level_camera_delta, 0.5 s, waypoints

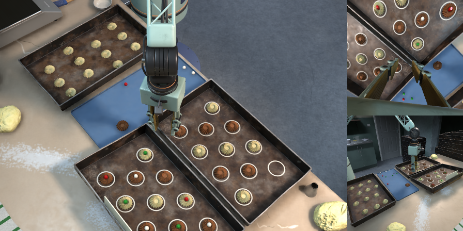R -21 1137 691, 1 100 -1, -96 1 30, 52. Base. Camera 2111, 1 84 54, 100 -1 0

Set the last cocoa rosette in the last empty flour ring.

R354510553501480501500 B500500500
